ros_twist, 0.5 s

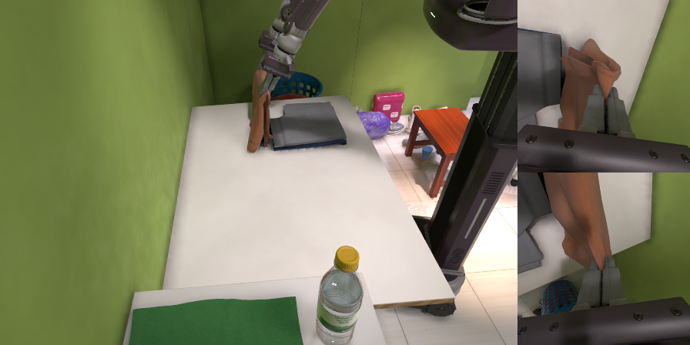R 665 -151 223, 46 2 -89, 86 24 45, 6. L 613 49 222, 44 12 -89, 86 24 45, 8. Base. Camera 388 1100 776, 19 -74 -65, -98 -20 -5

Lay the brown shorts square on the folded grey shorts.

right_twist: {linear: {x: -0.062, y: -0.019, z: -0.025}, angular: {x: 0.00, y: 0.00, z: 0.00}}
right_gripper: {position: 0.005}
left_twist: {linear: {x: -0.062, y: -0.018, z: -0.025}, angular: {x: -0.01, y: 0.01, z: 0.00}}
left_gripper: {position: 0.000}
cmd_vel: {linear: {x: 0.000, y: 0.000}, angular: {z: 0.000}}
